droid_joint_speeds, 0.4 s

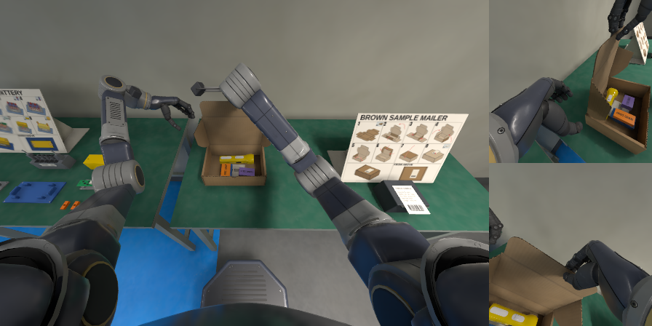R joints -6 65 -40 83 0 -90 42, 626 25 319, 37 0 -93, 93 1 37, 0, tips 15 37 124, 21 50 125, 5 51 125, -13 51 122, -28 50 110. L joints 24 68 -6 36 60 -95 -39, 644 241 221, -18 -47 -86, -79 60 -16, 60, tips 15 -10 124, 21 -84 125, 4 -84 125, -12 -85 122, -27 -87 109. Torso joints 593. Base. Head 0 53. Camera 110 2 646, 60 0 -80, 0 -100 0

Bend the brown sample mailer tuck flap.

[0.16, -0.47, -0.38, 0.58, -0.65, 0.19, 0.26, 1.00, 0.000, 0.000, 0.000, 0.000, 0.000, 0.000, 0.000, 0.000, 0.000, 0.000, 0.000, 0.000, 0.000, 0.000, 0.000, 0.00, 0.01, 0.00, -0.02, 0.00, 0.01, -0.01, 0.38, 0.000, 0.000, 0.000, 0.000, 0.000, 0.000, 0.000, 0.000, 0.000, 0.000, 0.000, 0.000, 0.000, 0.000, 0.000, 0.000, 0.000, 0.000, 0.000, 0.00, 0.00]
